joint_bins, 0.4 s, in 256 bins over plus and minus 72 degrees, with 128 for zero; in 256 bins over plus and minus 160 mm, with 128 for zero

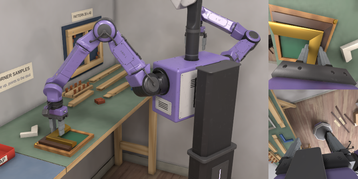R joints 161 76 53 114 56 150 -139, 370 -355 282, 0 0 -100, -90 -43 0, 94. L joints 160 22 -52 113 17 -44 -110, 299 571 44, 1 0 -100, 88 48 1, 33. Torso joints 727. Base. Camera -996 1087 761, 75 -55 -36, -59 -81 0

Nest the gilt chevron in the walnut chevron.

128 128 128 128 128 128 128 255 131 129 127 131 126 136 124 60 128 128 128 128
